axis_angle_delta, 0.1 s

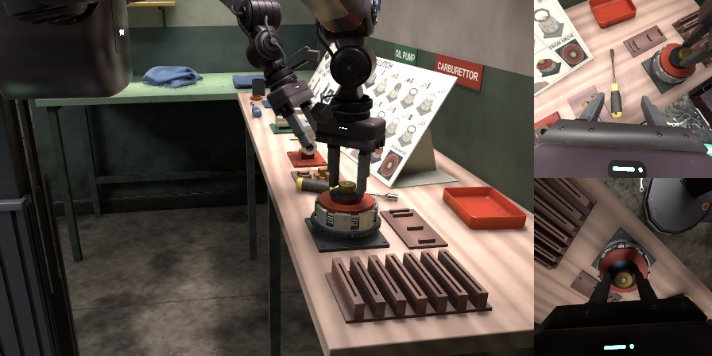R 527 -135 72, 0 0 -100, -71 71 0, 44. L 507 62 104, 44 -31 -84, -58 -81 0, 66. Base. Camera 284 -906 388, 12 93 -36, 99 -13 -1

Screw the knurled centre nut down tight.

right position: 0.0 0.1 0.0; rotation: 0.00 0.00 1.00 27.5
left position: 0.0 0.0 0.0
base: 0.0 0.0 0.0
